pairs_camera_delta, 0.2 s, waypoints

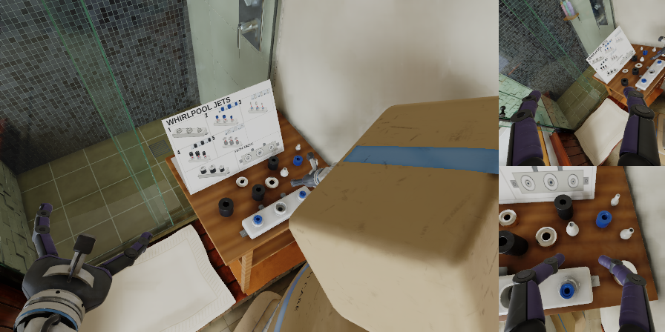R 192 44 1139, -24 5 97, 92 -32 25, 53, tips 0 -35 146, 0 34 146. L -231 91 479, -13 -44 89, 89 35 30, 126, tips 0 75 146, 0 -74 147. Base. Camera 1036, 3 -57 -82

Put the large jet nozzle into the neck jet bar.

R: position x=+1 y=-42 z=+38 rotation rx=+0.7 ry=+0.4 rz=+1.6 grip=+1 thumb thumb_x=+0 thumb_y=+0 thumb_z=-1 index index_x=+0 index_y=+1 index_z=+0 | L: position x=+0 y=+0 z=+1 rotation rx=+0.0 ry=+0.0 rz=+0.1 | base forward=+0 left=+0 turn_left=+0.1
